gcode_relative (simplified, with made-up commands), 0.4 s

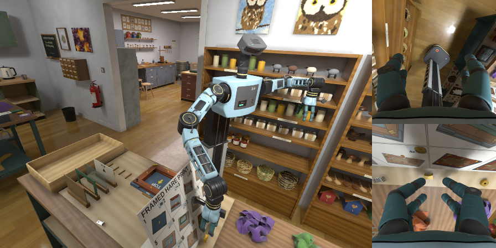R 449 -523 89, 0 1 -100, -49 87 1, 31, tips 18 -23 131, 19 24 131, -19 24 131, -19 -23 131. L 319 368 375, 0 0 -100, 67 -74 0, 112, tips 19 66 131, 19 -66 131, -19 -66 131, -19 66 131. Base. Camera 784 -891 787, -75 51 -42, 54 84 4

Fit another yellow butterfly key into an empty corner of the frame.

T1 G91 G1 X1.2 Y-3.3 Z-2.6 A0.0 B-0.1 C0.4 S30.4
